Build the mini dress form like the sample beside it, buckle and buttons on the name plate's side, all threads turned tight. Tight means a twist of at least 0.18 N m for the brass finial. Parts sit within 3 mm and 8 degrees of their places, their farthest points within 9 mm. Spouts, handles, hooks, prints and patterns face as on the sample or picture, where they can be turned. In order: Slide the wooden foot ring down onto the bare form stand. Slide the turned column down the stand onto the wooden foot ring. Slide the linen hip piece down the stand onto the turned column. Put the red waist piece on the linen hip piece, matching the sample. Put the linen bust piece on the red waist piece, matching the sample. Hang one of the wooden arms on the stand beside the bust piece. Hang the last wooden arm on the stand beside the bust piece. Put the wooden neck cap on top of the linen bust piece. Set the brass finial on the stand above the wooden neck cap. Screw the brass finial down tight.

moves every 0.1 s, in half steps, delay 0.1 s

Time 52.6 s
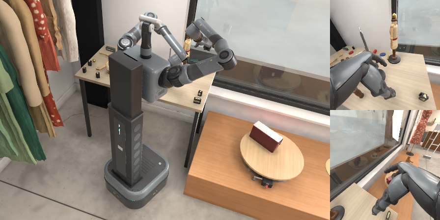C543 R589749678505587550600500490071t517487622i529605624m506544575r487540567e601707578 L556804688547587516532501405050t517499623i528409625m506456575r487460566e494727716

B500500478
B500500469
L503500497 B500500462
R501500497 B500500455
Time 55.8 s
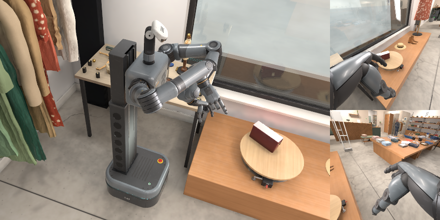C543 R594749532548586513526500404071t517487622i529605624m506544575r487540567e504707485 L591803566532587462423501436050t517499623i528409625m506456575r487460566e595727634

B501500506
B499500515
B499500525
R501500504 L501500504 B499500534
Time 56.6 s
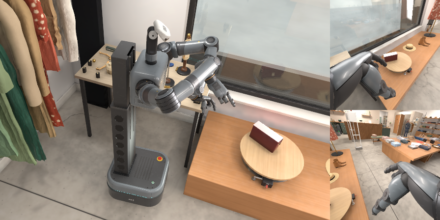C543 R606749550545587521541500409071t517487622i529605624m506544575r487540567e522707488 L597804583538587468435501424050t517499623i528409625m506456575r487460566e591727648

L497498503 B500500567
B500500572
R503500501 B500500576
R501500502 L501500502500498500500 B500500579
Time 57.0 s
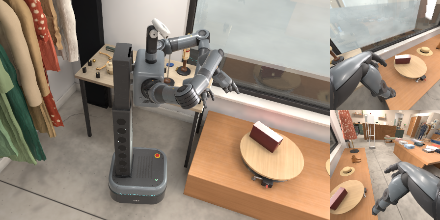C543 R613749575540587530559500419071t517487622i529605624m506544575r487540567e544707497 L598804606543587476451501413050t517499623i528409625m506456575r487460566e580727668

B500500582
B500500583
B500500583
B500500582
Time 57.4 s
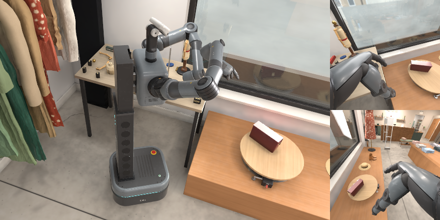C543 R616749607532587538577500436071t517487622i529605624m506544575r487540567e568707514 L594804633548587488475501403050t517499623i528409625m506456575r487460566e562727688

B500500581
B500500578
B500500574
B500500569
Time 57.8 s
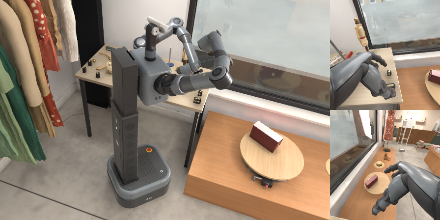C543 R612749637522587545590500456071t517487622i529605624m506544575r487540567e587707536 L584804657549587500499501400050t517499623i528409625m506456575r487460566e539727704

B500500564
B500500558
L501500497 B500500551
B500500544
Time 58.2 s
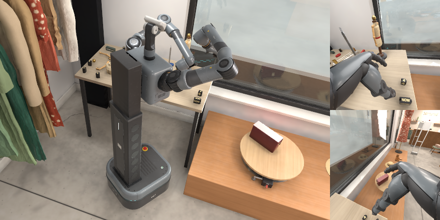C543 R603749660513587548597500474071t517487622i529605624m506544575r487540567e598707557 L572804674548587509518500402050t517499623i528409625m506456575r487460566e518727712

B500500536
R501500497 B500500528
L501498497500502500500 B500500519
R501500497 B500500510
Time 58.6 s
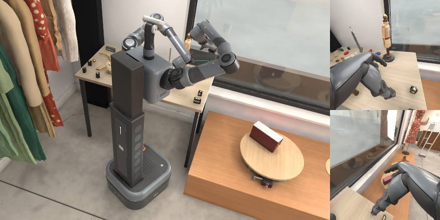C543 R596749671508587549599500484071t517487622i529605624m506544575r487540567e603707570 L564804682547587514528500404050t517499623i528409625m506456575r487460566e505727714

R501500497
hold
hold
hold
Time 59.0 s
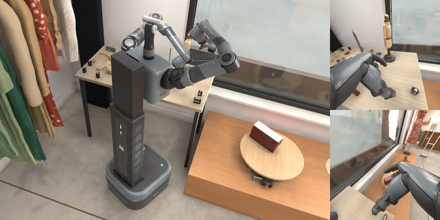C543 R596749672507587549599500485071t517487622i529605624m506544575r487540567e603707571 L564804683547587514528500404050t517499623i528409625m506456575r487460566e503727714

hold
R497488499500498500500t500503501i500498501 L484502502500498500500t500494500i500504500
R497474499500492500500 L467504502500496500500
R497460497500482500500 L446510503498490501500t500494500i500504500e486484503
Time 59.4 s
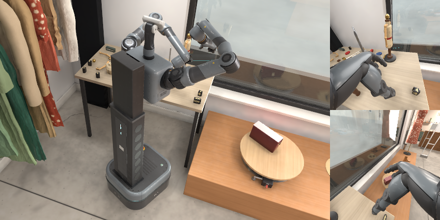C543 R596747672507587550599500487069t517488622i529604624m506544575r487540567e603707571 L561804683547587515529500404046t517496623i527411625m506456575r487460566e503727715

R496456495500474500500 L427518506496484501500t500498500i500501500e484482504
R493468494500472500500 L417524505496480500500t500494500i500506500m500500499r500499499e486486503
R489486493500474500500 L410530506496478500500t500500501i500501500m500500501r500500501e487490505
R487502494500482500500 L408534506496478501500t500496500i500504500m500500499r500499500e494490500
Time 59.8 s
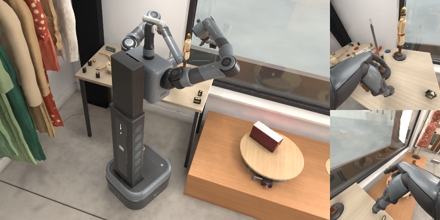C543 R594740671498587550600500505067t517490623i529603624m506544575r487540567e602708564 L545808684546587518540497408038t517491623i527416625m506456574r487460566e499724716

R489510493500492500500 L407534507496478501500t500501500i500499500m500500501r500500501e496494500
R492508496 L407532507496478501500e491504505
L408532506496478501500i500499500e496500501
L413534507496478501500e498506505
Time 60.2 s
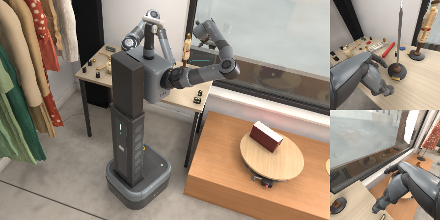C543 R592741670495587550599500511067t517490623i529603624m506544575r487540567e602709561 L525816685542588522555494416038t517491624i527416625m506456575r487460567e497723717

R500500500 L424534507496480501500
L445540506496482501500
L466544506496486501500
L485538506
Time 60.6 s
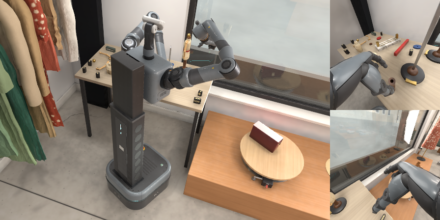C543 R592741670495587550599500511067t517490623i529603624m506544575r487540567e602709561 L510824686539589525566492425039t517491624i527416625m506456575r487460567e497728718

L497528503
L502514499501498502500
L502504499
L500500500500500500500
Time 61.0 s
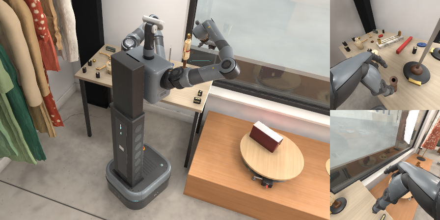C543 R592741670495587550599500511067t517490623i529603624m506544575r487540567e602709561 L509829687537589526568493427039t517491624i527416625m506456575r487460567e498733719

hold
hold
hold
L510510498t500495500i500504500
L519520499
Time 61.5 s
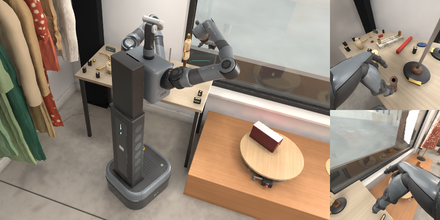C543 R592741670495587550599500511067t517490623i529603624m506544575r487540567e602709561 L509829687538589525568492427039t517491624i527416625m506456575r487460567e498733719

L520524501497500499500i500505500
L514526503t500497500i500505500
L508524505i500505500
L508518505t500497500i500505500
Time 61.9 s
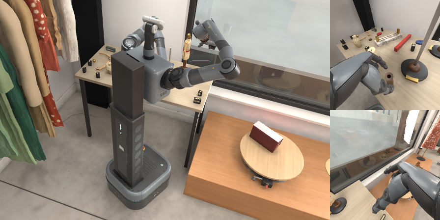C543 R592741670495587550599500511067t517490623i529603624m506544575r487540567e602709561 L513834687538589525568491427031t517486624i526422625m506456575r487460567e500736719

L505510502t500497500i500506500
Lt500496500i500506500
Lt500496500i500506500
Lt500496500i500506500
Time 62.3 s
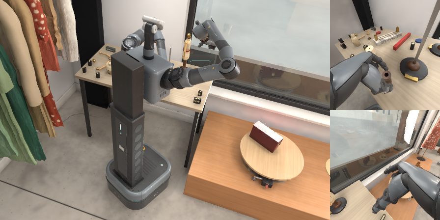C543 R592741670495587550599500511067t517490623i529603624m506544575r487540567e602709561 L514837688538589525568491427024t517483624i526429625m506456575r487460567e501738719

Lt500496500i500506500
Lt500496500i500506500
Lt499495500i499506500
Lt499495500i499506500
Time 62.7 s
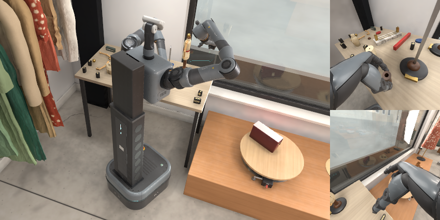C543 R592741670495587550599500511067t517490623i529603624m506544575r487540567e602709561 L514837688538589525568491427016t517478624i525436625m506456575r487460567e501738719

Lt500498500i500503499
Lt501495499i499507497m500500498r500500499
Lt502490498i499510496m500500497r500500497
Lt502489497i499510496m500500497
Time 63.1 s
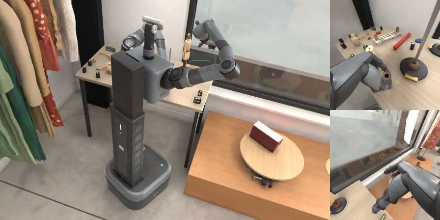C543 R592741670495587550599500511067t517490623i529603624m506544575r487540567e602709561 L514837688538589525568491427013t516477624i525439625m506456575r487460567e501738719

Lt502487497i499511496m500500497r500500497
Lt502488498m500500497r500500497
Lm500500497r500500497
Lm500500497r500500497
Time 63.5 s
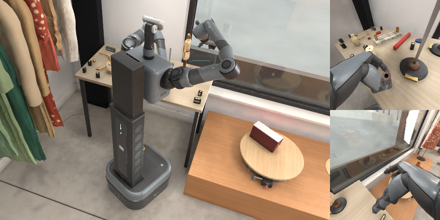C543 R592741670495587550599500511067t517490623i529603624m506544575r487540567e602709561 L514837688538589525568491427012t516476623i525439625m506456571r487460563e501738719

hold
L500498500i499511497m500500497r500499497
L500482500
L504460500m500500497r500499498
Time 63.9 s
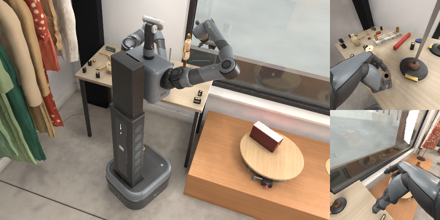C543 R592741670495587550599500511067t517490623i529603624m506544575r487540567e602709561 L514837688538589525568491427012t516476624i525439625m506456567r487459559e501738719

L516436503
L527416503
L540406504i499512496m500499499r500499499
L551406505
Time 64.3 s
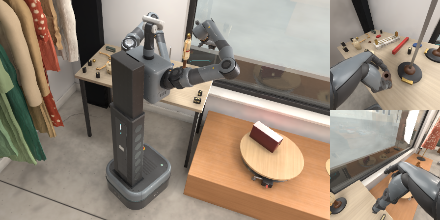C543 R592741670495587550599500511067t517490623i529603624m506544575r487540567e602709561 L517823688538589524568491427012t516476624i525439625m506456564r487458557e495727719

L556408507497500499500
L554408514
L548404520e449446489
L541402523e447452490
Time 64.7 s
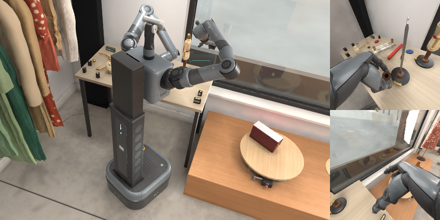C543 R592741670495587550599500511067t517490623i529603624m506544575r487540567e602709561 L529803690538589523568490427012t516476624i525439625m506455564r486457557e485714718

L534402528499502498500e440462493
L527402533497502499500e437470491
L520400537
L513400542
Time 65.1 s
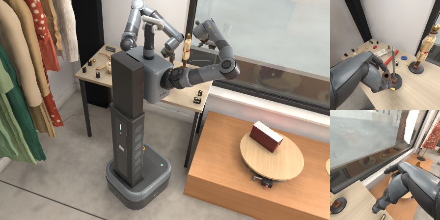C543 R592741670495587550599500511067t517490623i529603624m506544575r487540567e602709561 L536781697539589522567489426012t516476624i525439625m506455564r486457557e473705715

L506402545499500498500t504489498
L499406549
L490408553
L484416555500500500500e443496489
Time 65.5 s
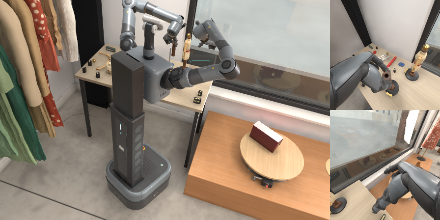C543 R592741670495587550599500511067t517490623i529603624m506544575r487540567e602710561 L538759707540589521567488427013t517476624i525439625m506455564r486457557e459703714

L482440554499500498500
L482466549
L488498532500500500500
L494520513
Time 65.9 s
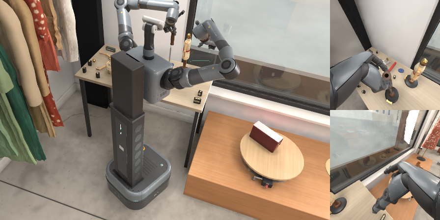C543 R592741670495587550599500511067t517490623i529603624m506544575r487540567e602710561 L533746718540589521567487427013t518476624i525439625m506455564r486457557e448703713

L499518503
hold
hold
hold
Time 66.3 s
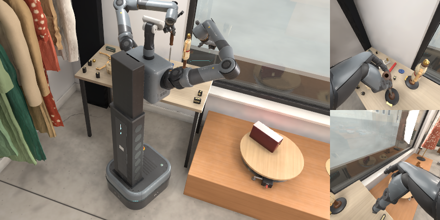C543 R592741670495587550599500511067t517490623i529603624m506544575r487540567e602710561 L533749720540589520567487426013t518476624i525439625m506455564r486457557e447705713

hold
L501502497503500501500
L502506493505500502500
L502510493
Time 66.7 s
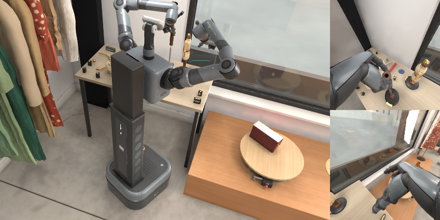C543 R592741670495587550599500511067t517490623i529603624m506544575r487540567e602710561 L533749720540589522567488426013t518476624i525439625m506455564r486457557e448705713

L500510496t501489497
L497512499
L498512501
L498512501
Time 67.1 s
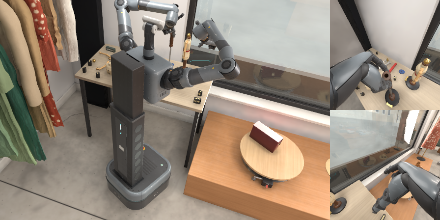C543 R592741670495587550599500511067t517490623i529603624m506544575r487540567e602710561 L533752719539589523567490426012t516476623i525439625m506455564r486457557e449705713

L500510500
hold
hold
hold
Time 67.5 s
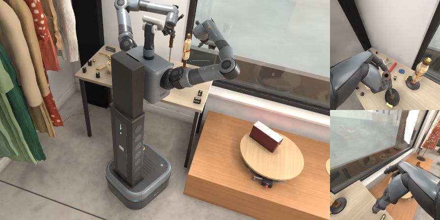C543 R592741670495587550599500511067t517490623i529603624m506544575r487540567e602710561 L533753719539589523567490426012t516476623i525439625m506455564r486457557e449705714

L500512500
L500524500501500502500
L500534500
L500542500
L498558501
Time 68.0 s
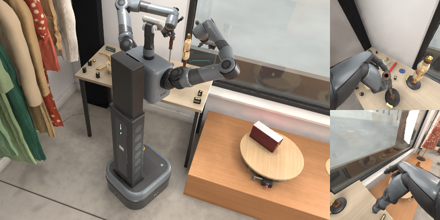C543 R592741670495587550599500511067t517490623i529603624m506544575r487540567e602710561 L533758719538590523567490426012t516476623i525439625m506455564r486457557e450706715

L497576499e514510510
L500588500
L500592500
L500592500t503489498
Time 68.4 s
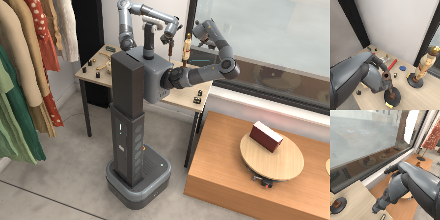C543 R592741670495587550599500511067t517490623i529603624m506544575r487540567e602709561 L533774719538589523567490426012t516476623i525439625m506455564r486457557e453709717

L500592500
L498592501
L497592499e540526515
L497592499e544528514
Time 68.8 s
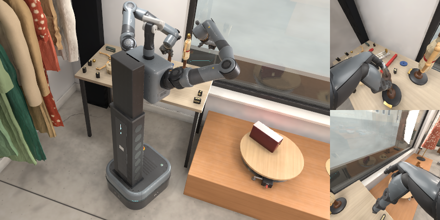C543 R592741670495587550599500511067t517490623i529603624m506544575r487540567e602709561 L533794719538590523567490426013t517476623i525439625m506455564r486457557e460715721

L500590500
L500586500
L500580500
L498566501
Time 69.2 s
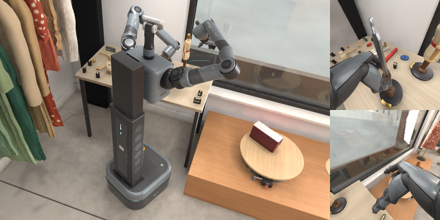C543 R592742670495587550599500511067t517490623i529603624m506544575r487540567e602709561 L533814719538590523567491426013t517476623i525439625m506455564r486457557e470723724

L499548498500502500500
L499530498
L498518501
L498510501
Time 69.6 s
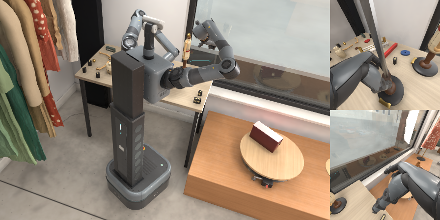C543 R592741670495587550599500511067t517490623i529603624m506544575r487540567e602709561 L532826719538590523566491426013t517476623i525439625m506455564r486457557e475729726

L500502500
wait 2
Lt502491498i499509497
Lt501497499i500503499
Lt500501500i500499500
Lt500501500i500499500
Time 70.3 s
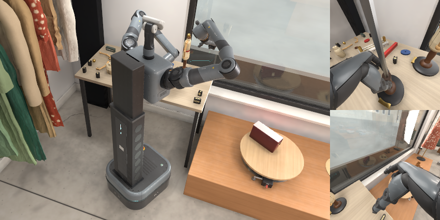C543 R592741670495587550599500511067t517490623i529603624m506544575r487540567e602709561 L532827719538590523566491426014t517477623i525439625m506455564r486457557e476730726

Lt500502500i500498500
Lt500502500i500498500
Lt500505500i500493500m500500502r500501502
Lt500509500i501487500m500501505r500501505
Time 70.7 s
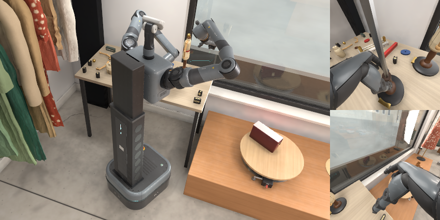C543 R592741670495587550599500511067t517490623i529603624m506544575r487540567e602709561 L532827719538590523566491425018t517480623i525436625m506455564r486458557e476730726

Lt500513500i502483499m500502507r500501505
Lt500516500i502482499m500501507r500501506
Lt500517500i502483500m500500505r500501505
Lt500515500i501485500m500499503r500501504
